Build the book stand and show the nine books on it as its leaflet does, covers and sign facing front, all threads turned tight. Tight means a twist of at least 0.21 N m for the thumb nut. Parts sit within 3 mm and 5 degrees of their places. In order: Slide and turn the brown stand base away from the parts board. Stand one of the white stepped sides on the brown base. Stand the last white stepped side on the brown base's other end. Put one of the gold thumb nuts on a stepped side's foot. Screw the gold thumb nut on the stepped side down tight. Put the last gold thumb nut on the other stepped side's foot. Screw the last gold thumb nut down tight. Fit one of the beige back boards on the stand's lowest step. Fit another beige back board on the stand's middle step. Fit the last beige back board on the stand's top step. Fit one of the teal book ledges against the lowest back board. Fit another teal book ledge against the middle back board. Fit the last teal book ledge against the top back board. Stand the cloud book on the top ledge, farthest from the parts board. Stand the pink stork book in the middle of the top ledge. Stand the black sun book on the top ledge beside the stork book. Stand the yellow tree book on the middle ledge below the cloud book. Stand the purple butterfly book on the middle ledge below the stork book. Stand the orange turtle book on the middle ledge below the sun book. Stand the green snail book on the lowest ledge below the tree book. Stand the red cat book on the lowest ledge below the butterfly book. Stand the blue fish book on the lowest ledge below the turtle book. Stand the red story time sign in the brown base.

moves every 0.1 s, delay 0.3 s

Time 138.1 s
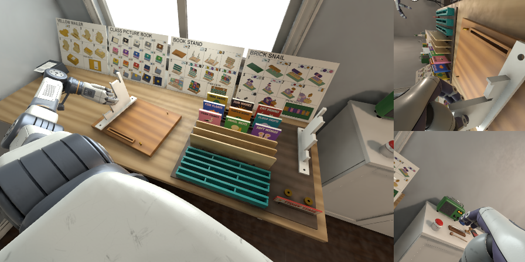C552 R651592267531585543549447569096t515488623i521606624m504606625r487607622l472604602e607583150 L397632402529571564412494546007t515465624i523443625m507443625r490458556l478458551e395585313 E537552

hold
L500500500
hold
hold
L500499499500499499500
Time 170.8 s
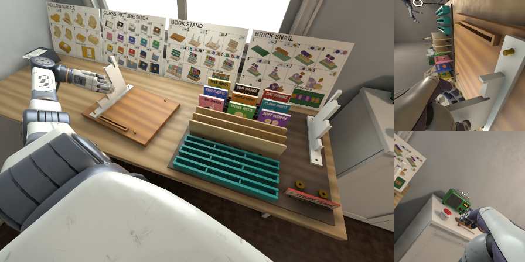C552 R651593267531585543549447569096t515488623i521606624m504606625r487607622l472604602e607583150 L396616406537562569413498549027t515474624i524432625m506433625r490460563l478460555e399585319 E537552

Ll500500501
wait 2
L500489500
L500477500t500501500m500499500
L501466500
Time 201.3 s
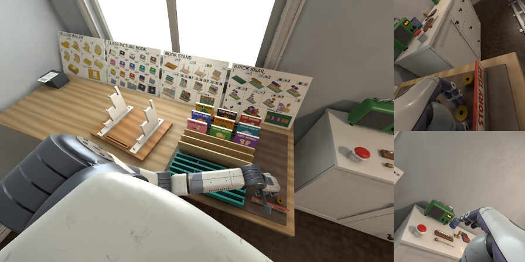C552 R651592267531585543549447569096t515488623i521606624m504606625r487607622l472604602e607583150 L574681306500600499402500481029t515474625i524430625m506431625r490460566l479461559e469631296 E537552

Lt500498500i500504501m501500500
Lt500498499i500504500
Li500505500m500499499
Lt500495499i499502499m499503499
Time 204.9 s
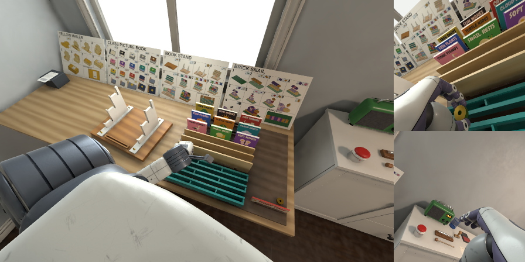C552 R651592267531585543549447569096t515488623i521606624m504606625r487607622l472604602e607583150 L490661339501600500498500400020t515471625i523437625m506435625r490457556l478458551e419625270 E537552

L457498517500479501500t501491498e498498493
L457498518500480501500e499499496
L456498518500480501500t501489497m500506497e500500497
L455498518500479500500t501490498e501501499
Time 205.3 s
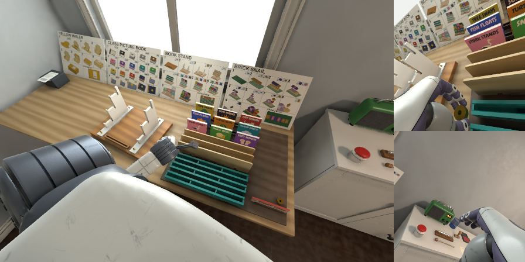C552 R651592267531585543549447569096t515488623i521606624m504606625r487607622l472604602e607583150 L472661346502600500526499403020t515471624i524437626m506435625r490457556l478458551e416623267 E537552

L455498517500479500500e502502501
L457498517500480501500m500505498e503502504
L456498518500480501500t501489497m500506498e503502507
L456498518500479501500t501488497i499505499e504503510
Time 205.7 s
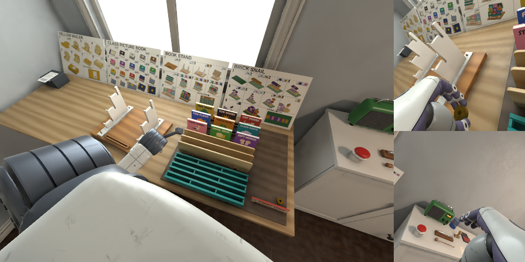C552 R651592267531585543549447569096t515488623i521606624m504606625r487607622l472604602e607583150 L454660352502600500552499415020t515471625i524437626m506436625r490457556l478458551e415623265 E537552

L456498518500479500500t501489497i499504499e504503512
L456498518500479501500t501488497i499505499e504503515
L456498518500480501500i499505498m500507497e503502517
L456498517500480501500e503501519
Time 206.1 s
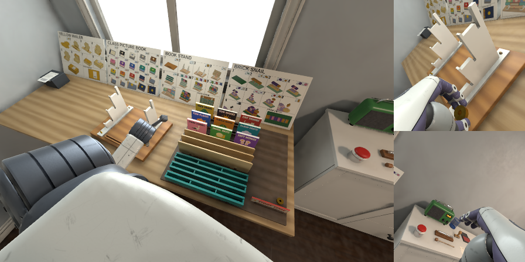C552 R651592267531585543549447569096t515488623i521606624m504606625r487607622l472604602e607583150 L436659359501600500574499433020t515471625i524437626m506436625r490457556l478458551e417623268 E537552

L456497517500480500500e502500521
L456497518500479500500e502499524
L456498518500479501500e502498526
L456498518500480501500e501496528
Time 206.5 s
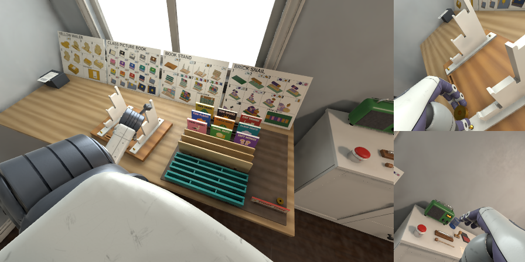C552 R651592267531585543549447569096t515488623i521606624m504606625r487607622l472604602e607583150 L418659366501600500590499456020t515471625i524438625m506436625r490457556l478458551e418624274 E537552

L456498518500480501500e500494529
L456497518500479501500e499492532
L456497518500479501500e499489533
L457498517500480500500e498486534
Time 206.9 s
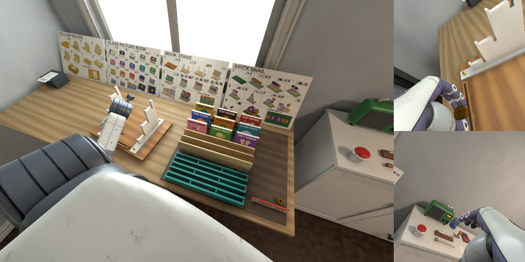C552 R651592267531585543549447569096t515488623i521606624m504606625r487607622l472604602e607583150 L401658373501600500599499483020t515471625i524438625m506436625r490457556l478458551e418623284 E537552

L456500517500480500500
L457504517500480501500
L461514516500482501500
L467525514501485501500
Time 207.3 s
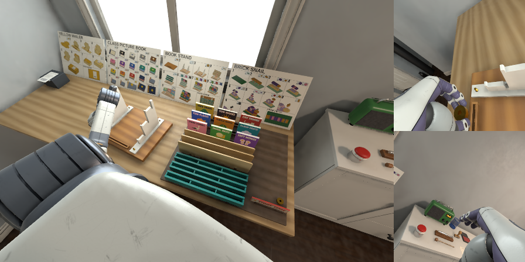C552 R651592267531585543549447569096t515488623i521606624m504606625r487607622l472604602e607583150 L383657379501600500599499512020t515471625i524438625m506436625r490457556l478458551e418619298 E537552

L481529508501491501500
L492524503
L499514500
hold
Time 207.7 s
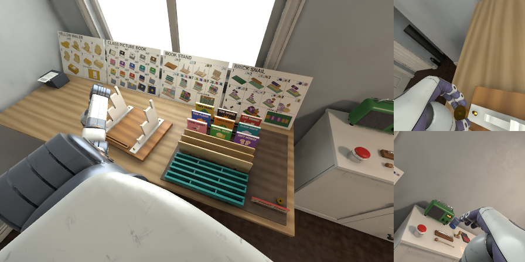C552 R651592267531585543549447569096t515488623i521606624m504606625r487607622l472604602e607583150 L368664385501600500594499535020t515471625i524438625m506436625r490457556l478458551e418611313 E537552

L501500501500500500500t500491498i499503500m500505499
hold
Li499503499m500505498
hold
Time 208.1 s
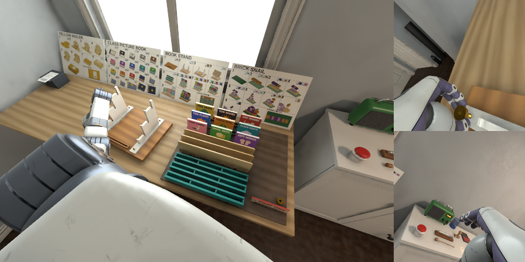C552 R651592267531585543549447569096t515488623i521606624m504606625r487607622l472604602e607583150 L367669385500600501593499536020t515471625i524438625m506436625r490457556l478458551e419610316 E537552

L499501500
L499503500
L499505501499500501500
L500505501
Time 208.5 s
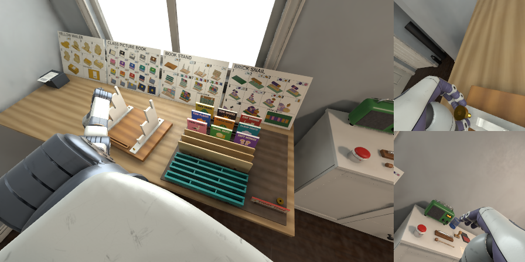C552 R651592267531585543549447569096t515488623i521606624m504606625r487607622l472604602e607583150 L367669386501600500593499536020t515471625i523437625m506435625r490457556l478458551e419610316 E537552

L500505501
L500505500
L500505500
L500505500
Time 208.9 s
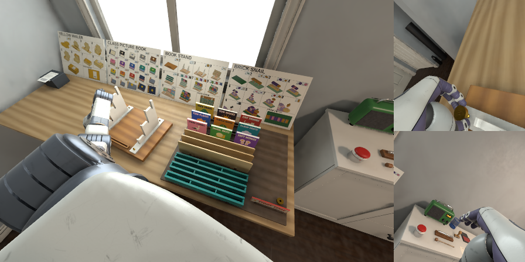C552 R651592267531585543549447569096t515488623i521606624m504606625r487607622l472604602e607583150 L367671386500600499593500536020t515471625i523437625m506435625r490457556l478458551e420609318 E537552

L500505500
L499505500
L500504500
L500500500
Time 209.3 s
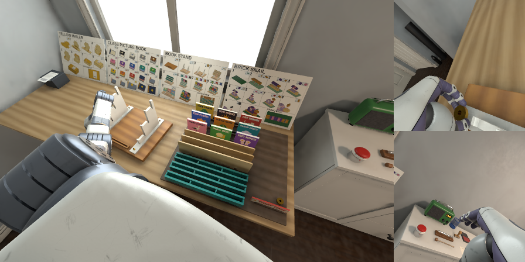C552 R651592267531585543549447569096t515488623i521606624m504606625r487607622l472604602e607583150 L367673386500600500593500536020t515471625i523437625m506435625r490457556l478458551e420609318 E537552

Lt501490497i500504499m500506498
L500500500
hold
hold
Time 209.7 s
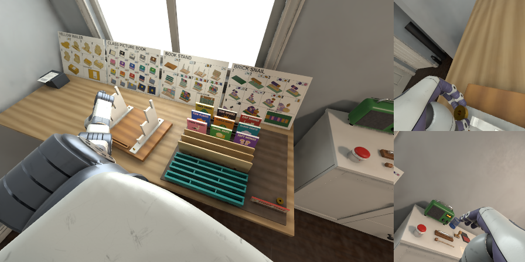C552 R651592267531585543549447569096t515488623i521606624m504606625r487607622l472604602e607583150 L367673386500600500593500536020t515471625i523437625m506435625r490457556l478458551e420608319 E537552

hold
L500501499500505500500t500493499i499502500m500504499
L500501498500513500500t500498500i500501500m500501500
L500501498500530500500t500499500i500501500
L500502498499547499500m500501500
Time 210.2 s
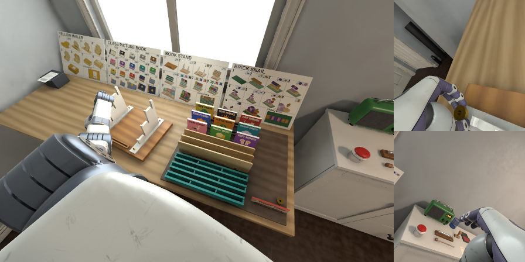C552 R651592267531585543549447569096t515488623i521606624m504606625r487607622l472604602e607583150 L367674386500600500593500536020t515471624i524437625m506435625r490457556l478458551e420609319 E537552

L500501498499557499500
L499501498500560499500e465498446
L500501499500561499500
L500501499500560500500t498497499
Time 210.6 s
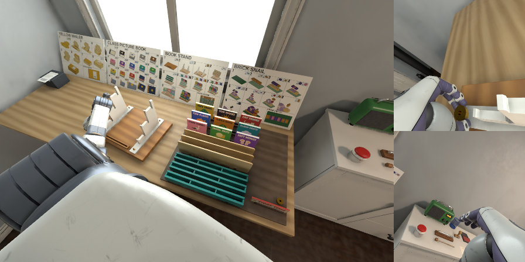C552 R651592267531585543549447569096t515488623i521606624m504606625r487607622l472604602e607583150 L367674386500600499600500500022t516473625i524437626m506435625r490457556l478458551e415614306 E537552

L500501499501552499500i500502499
L499501499501544499500t498496499m500501499
L500500500501539499500t499499499i499501499m500498499
L500500500501524500500t499502499i499499499m500495499
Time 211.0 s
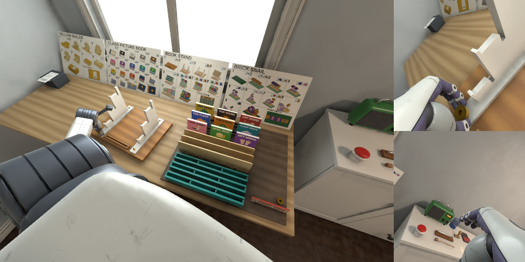C552 R651593267531585543549447569096t515488623i521606624m504606625r487607622l472604602e607583150 L367674385500600498568499427022t516473625i524436626m506435625r490457556l478458551e402610289 E537552

L499500500501506500500t499503499i499498499m500494500e494492501
L500500500500487499500m500498501
L501500500500473499500t501502501m500501501
L501500501500465500500t501501501i500498501
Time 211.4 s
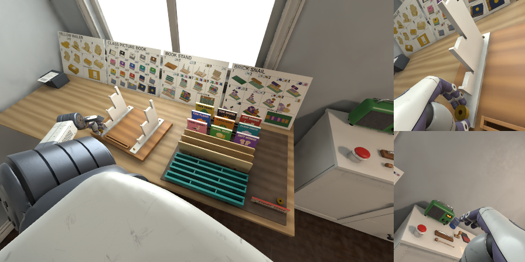C552 R651593267531585543549447569096t515488623i521606624m504606625r487607622l472604602e607583150 L367674385499600499523499403024t514473624i524435625m506433624r490457556l478458551e394601287 E537552

L500500501500457501500r500502503l500501501
L499499501500449501500r500502506l501502505
L500500500500441501500t500499500m500499500r500502506l500501504
L500500501500439501500r500500502l500501503
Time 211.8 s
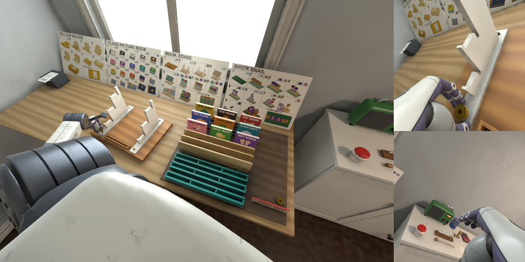C552 R651593267531585543549447569096t515488623i521606624m504606625r487607622l472604602e607583150 L367674385501600499551499414029t514476624i523433625m506432625r490457556l478458551e396605286 E537552

L501501501499438501500r500500502l500500502
L500500501499439501500r500501503
L501499500499454501500t501498500i500501500m500501500r500501504l501500504
L501499499499481501500t501493498i500504499m500503499r500500502l501500502
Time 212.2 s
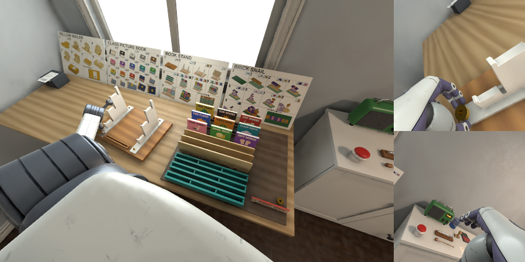C552 R651593267531585543549447569096t515488623i521606624m504606625r487607622l472604602e607583150 L367674385501600500596499472029t515475624i523431626m506431625r490459562l478460555e410614298 E537552

L500500499499512500500t500498500i500501500m500501500r500499501l500501502
L499500499499537500500t500493498i500503499m500503499r500499499l500501500e479513459
L499500499499553500500t501488497i499505499m500505499r500500497l500500497
L500500498499560500500t501485496i499507498m500506498l501499497
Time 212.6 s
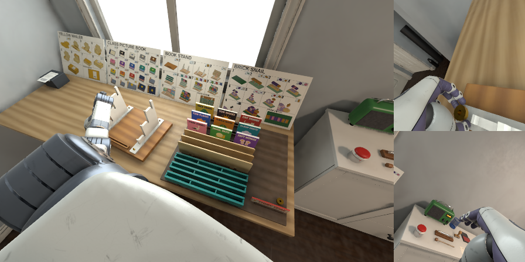C552 R651593267531585543549447569096t515488623i521606624m504606625r487607622l472604602e607583149 L367674385500600500595500531026t515473624i523433625m506432625r490460565l479461559e419610315 E537552

L499500499500561499500r500500497
L499500499500562499500m500505498r500500497l501499498e460479460
L499499499501558499500t498487496l500500498
L499500499501548499500r499500497l500500498
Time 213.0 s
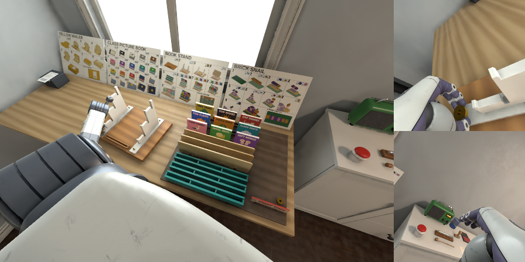C552 R651592267531585543549447569096t515488623i521606624m504606625r487607622l472604602e607583150 L367674386500600499595500470019t518470624i523436624m506435624r491460563l479461557e410614298 E537552

L498500500501541499500i500505499l500500498
L498499500500532500500t498492498i500503499m500504499r500500499
L498499500501515500500t500498500i500501500m500501500r501500501l500500501
L498500501501497500500t500502500i499498500m500499500
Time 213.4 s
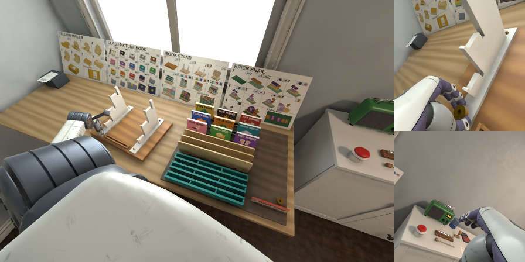C552 R651592267531585543549447569096t515488623i521606624m504606625r487607622l472604602e607583150 L367674385500600499548499412019t518469624i523436624m506435624r490460560l479460554e396605286 E537552

L499500500500479500500m500498500
L499500500500468500500
L500500501501462500500
L500500501500453500500i500501500
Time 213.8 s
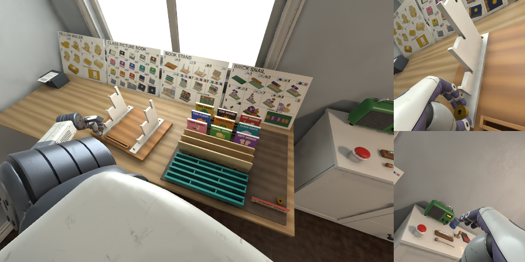C552 R651592267531585543549447569096t515488623i521606624m504606625r487607622l472604602e607583150 L367674385500600499526499403021t519471624i523436625m506435624r491460560l479460554e392600287 E537552

L500500501500445501500
L500499502500440501500m500501500
L500500501500439501500t501498500e536508551
L500500501499439501500
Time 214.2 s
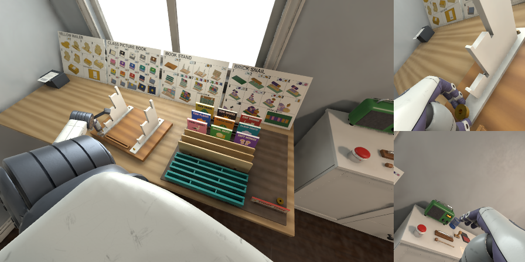C552 R651592267531585543549447569096t515488623i521606624m504606625r487607622l472604602e607583150 L367674385501600499570499428025t517473624i523434625m506433624r491460560l479460554e400608288 E537552

L500500500499443501500t498501500i501502501m500502501r499500506l500501505
Lt498495499i501500500m500501500r499500505
L500500500499496501500t499489498i500503499m500503499r499499501l500500501
L499500499499526500500t500484496i499506498m500507497r500500497l501499497
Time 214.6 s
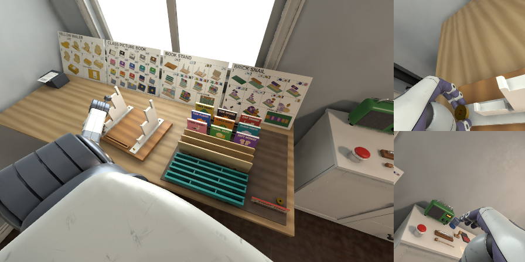C552 R651593267531585543549447569096t515488623i521606624m504606625r487607622l472604602e607583150 L367674385500600500600500503025t517474624i523434625m506434624r491460560l479460554e414613306 E537552

L499499499499546500500r500500497
L499499499499557499500i499505499m500507498r500500497l501499498e466506443
L499499499500561499500r500500497l500500498
L499500499500562499500t499486496l500500498
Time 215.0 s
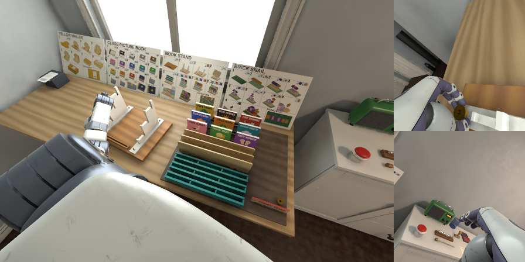C552 R651593267531585543549447569096t515488623i521606624m504606625r487607622l472604602e607583150 L367674385500600500598500518020t516470624i524436624m506435625r490459563l479460557e417612311 E537552

L499500499501560499500r500499497l500500498e461474467
L499499500501552499500m500506498l500499498
L499499500501543499500
L499500500501537500500t498489497i500504499m500505498r500499499
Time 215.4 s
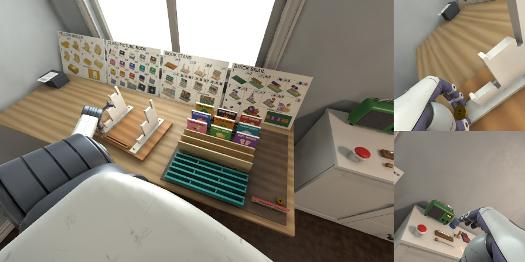C552 R651592267531585543549447569096t515488623i521606624m504606625r487607622l472604602e607583150 L367674385500600498582499442019t517470624i523437625m506436625r490460559l479460554e404611291 E537552

L499499500501525500500t499495498i500502499m500502499
L498499500501508500500t500501500i500499500m500499500r500500501l500500501
L499500501500489499500t500502500i500498500m500498500r500501501
L500500501500475500500t500502500i500497500m500498500
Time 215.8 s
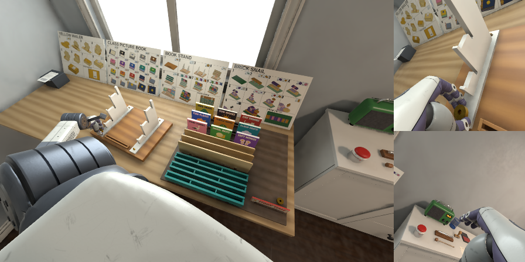C552 R651592267531585543549447569096t515488623i521606624m504606625r487607622l472604602e607583150 L367674385500600499531499405019t517470624i523437625m507436625r490459557l478459552e393600287 E537552

L500500501500467500500
L500499500500459501500m500499500
L500499501500451501500i499500500
L500500501500443501500
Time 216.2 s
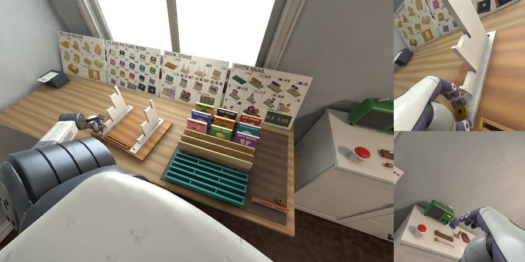C552 R651592267531585543549447569096t515488623i521606624m504606625r487607622l472604602e607583150 L367674385500600499538499407024t517473624i524434625m507433625r490459558l478459553e393600287 E537552

L500500501500439501500i500501500
L500500501500439501500e536505553
L500500501499439501500
L500499501499449501500t498500500i500498500r500501508l501502507
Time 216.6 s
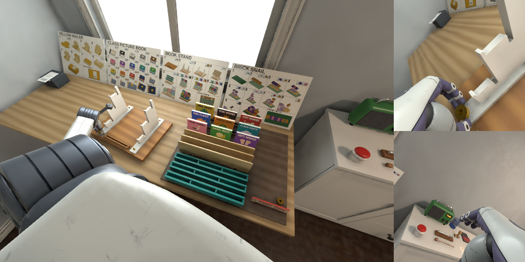C552 R651592267531585543549447569096t515488623i521606624m504606625r487607622l472604602e607583150 L367674385501600499586499449026t517474624i523433625m507432625r490459558l478459553e404611292 E537552

L501499500499475501500t498495499i500501500m500502499r500501507l501502506
L500500499499506500500t499490498i500504500m499505499r500500503l500501502
L500501498499534500500t501485496i499506499m499507498r500500497l500500497
L499500498499551500500
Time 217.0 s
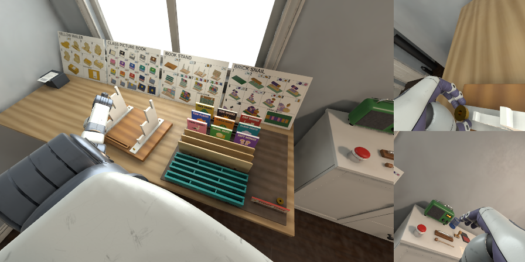C552 R651592267531585543549447569096t515488623i521606624m504606625r487607622l472604602e607583150 L367674385500600500596500526026t517474624i524433625m507432625r490460560l479460555e417610314 E537552

L499500498500559500500t499487496i499505498m500506498r500500497l501499498e464502443
L499500499500561499500i500505499r500500497l501499498
L499500499500562499500t497487497l501499498
L499500499500558499500r500499497l500500498
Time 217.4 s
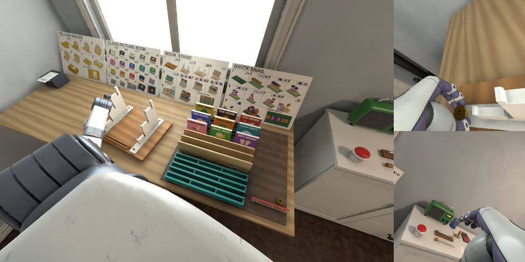C552 R651593267531585543549447569096t515488623i521606624m504606625r487607622l472604602e607583150 L367674385500600499600500494019t518470623i523436625m506436624r491460562l479461556e412613304 E537552

L499500499500549499500i499504499l500500498
L498500500501540499500t497488496l500499498
L498500500501535499500t497490497i499504499m500505499
L498500500501521500500t499496499i500502500m500502500l500500501e488483504
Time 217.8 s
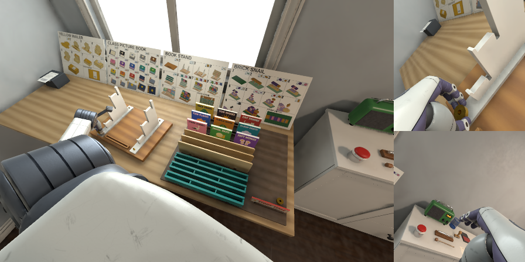C552 R651593267531585543549447569096t515488623i521606624m504606625r487607622l472604602e607583150 L367674385500600498564499423019t518470624i524437625m506436624r491460559l479460553e398607288 E537552

L498500500501505500500t500501500i500499500m500499500r500500501
L499501500500486500500t500502500i500497500m500497500
L499501500500473500500
L500500501500466500500
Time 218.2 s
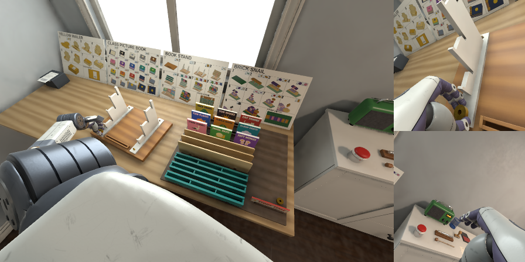C552 R651593267531585543549447569096t515488623i521606624m504606625r487607622l472604602e607583150 L367674385500600499523499403020t518470624i523436625m506436625r491459557l479459552e391597288 E537552

L500499501501460501500m500500499
L500499501500451501500m500501500
L500500501500443501500
L500500502500440501500
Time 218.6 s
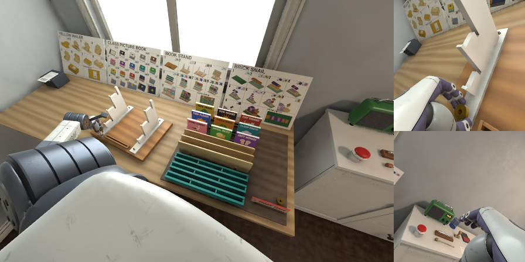C552 R651592267531585543549447569096t515488623i521606624m504606625r487607622l472604602e607583150 L367674385500600499551499414025t518473624i523433625m506433625r491459558l479460553e394601287 E537552

L500500501500439501500e536505554
L500500501499438501500
L500499500499449501500
L501499500499471500500
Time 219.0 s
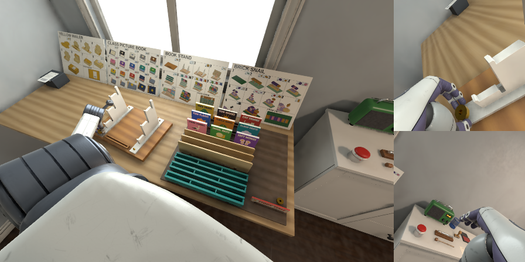C552 R651592267531585543549447569096t515488623i521606624m504606625r487607622l472604602e607583150 L367674385500600500595500469025t517473624i523433625m506434625r491459558l479460553e407612297 E537552

hold
hold
hold
L499499501500505500500t497501500i500503500m500502500r499501508l500501507
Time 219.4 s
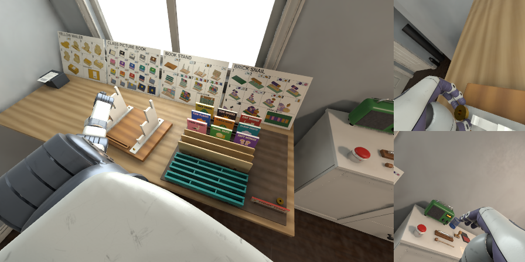C552 R651593267531585543549447569096t515488623i521606624m504606625r487607622l472604602e607583150 L367674385500600500594500535025t517473624i523433625m506434625r491459558l479460553e417608316 E537552

L499499502500513500500t497497500i500501500m500501500l500501506
L499500501500530500500t499491498i500503499m500503499r500500503l500500503
L500500499500546500500t501485496i499505498m500506498r500500497l501500497
L500500498500557500500t501485496r500500497l501499497e465504443
